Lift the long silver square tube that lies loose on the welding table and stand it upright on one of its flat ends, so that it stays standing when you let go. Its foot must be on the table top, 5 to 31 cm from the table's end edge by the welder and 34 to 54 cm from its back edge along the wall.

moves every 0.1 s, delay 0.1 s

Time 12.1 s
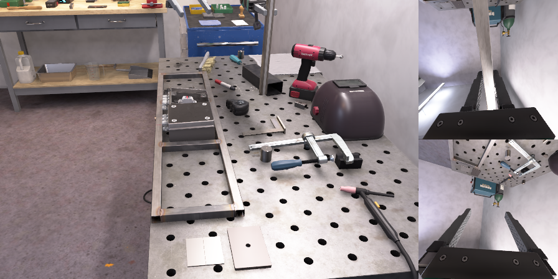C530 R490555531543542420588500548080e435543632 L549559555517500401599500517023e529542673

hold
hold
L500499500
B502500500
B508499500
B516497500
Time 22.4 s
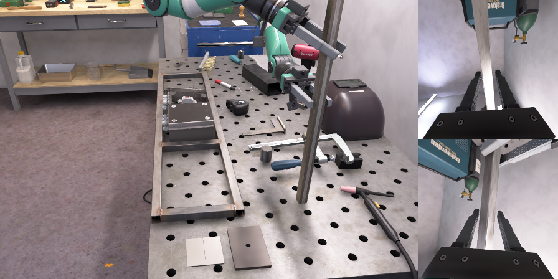C530 R568555433576542451554500584043e470538497 L562585435518499402598500518033e544543539

hold
hold
hold
hold
hold
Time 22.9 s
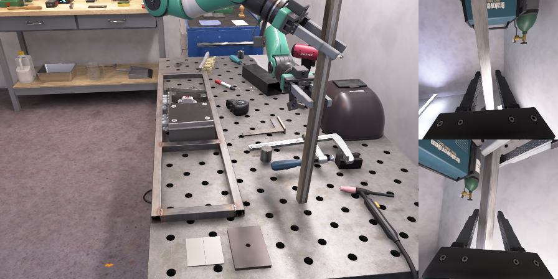C530 R568555433576542451554500584043e470538497 L562585435518499402598500518033e544543539

hold
hold
hold
hold
R498500501500500500537 L500500502500500500540
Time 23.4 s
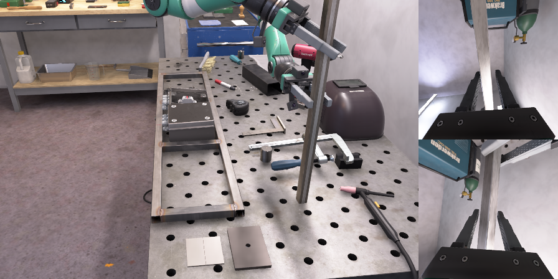C530 R568555433576542451554500584043e470538497 L562585435518499402598500518033e544543539

R495499503 L499500504500500500540
R489499507 L498499510500500500540
R482498512 L497498517500500500540
R471497519 L495497527500500500529
R462497525 L494496535
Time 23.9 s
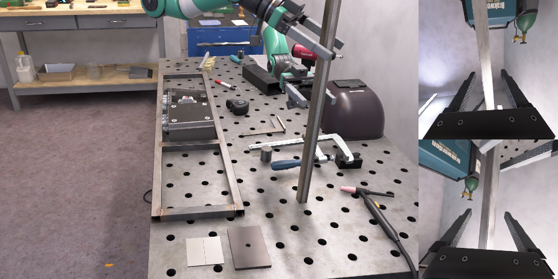C530 R564554436576542451554500584080e466540500 L562584438518500402598500518073e543543544

R455496529 L492495541
R454495530 L492495543
R459496526 L493496538
R469496520 L495497529
R481498512 L498498517
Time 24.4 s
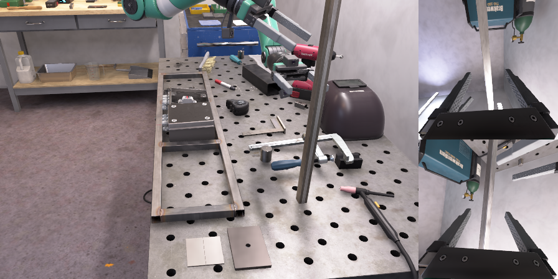C530 R547553447576542451554500584080e450543510 L559583454517500402598500517080e541540558

hold
hold
hold
L500500500
hold
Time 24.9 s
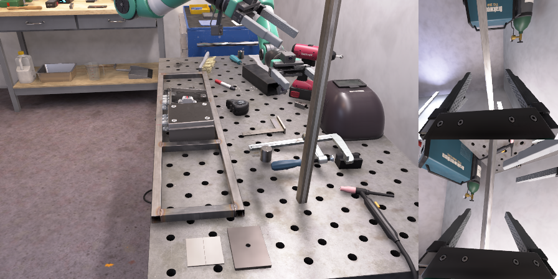C530 R544552449576542451554500584080e448543511 L558582457518499402598500518080e540540560

hold
hold
hold
hold
hold
